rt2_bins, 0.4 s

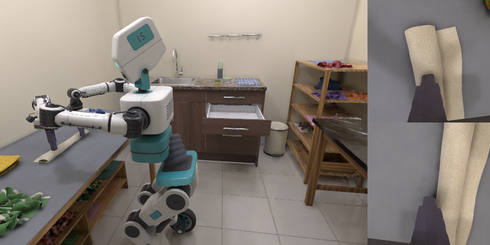R 525 -112 813, 0 0 -100, 100 -3 0, 0. L 561 98 822, 0 0 -100, 100 -4 0, 0. Base. Camera -286 1062 1351, 13 -93 -35, -99 -13 -2

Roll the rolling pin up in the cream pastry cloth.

0 132 128 119 128 128 128 255 128 128 136 128 128 128 254 128 128 128
